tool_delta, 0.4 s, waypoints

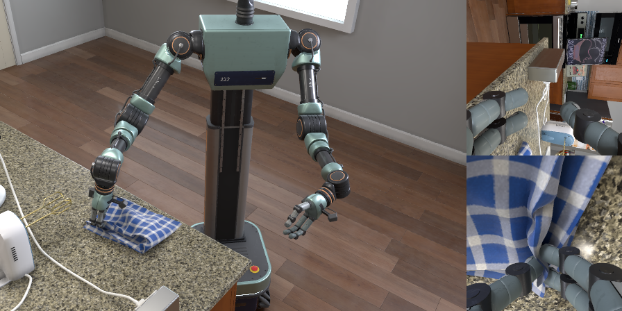R -387 1113 1201, -20 98 4, -19 0 -98, 0, tips 0 -9 146, 12 4 148, -12 4 147. L 225 984 1068, -71 24 -66, -20 -97 -14, 28, tips 0 23 145, 12 -22 146, -12 -22 146. Camera 2061, 3 56 83, 100 -6 0

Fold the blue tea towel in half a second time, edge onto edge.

R500502496t500513495i500488495m500489495 L500500500t500500500i500499500m500499500
